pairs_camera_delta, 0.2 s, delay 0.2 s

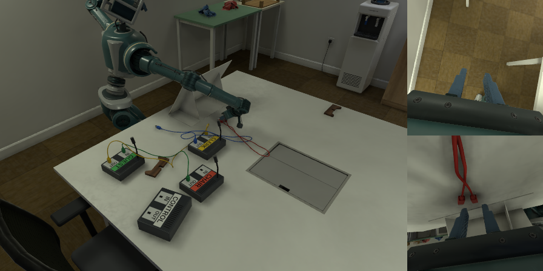R 118 -105 1709, -43 21 88, -81 36 -47, 29. L -438 -926 2171, 28 55 79, 74 40 -54, 35. Base. Camera 983, 0 -80 -60

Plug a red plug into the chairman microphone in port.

R: position x=-14 y=+11 z=+32 rotation rx=+0.0 ry=+0.1 rz=+0.0 grip=-6 | L: position x=+0 y=+0 z=+0
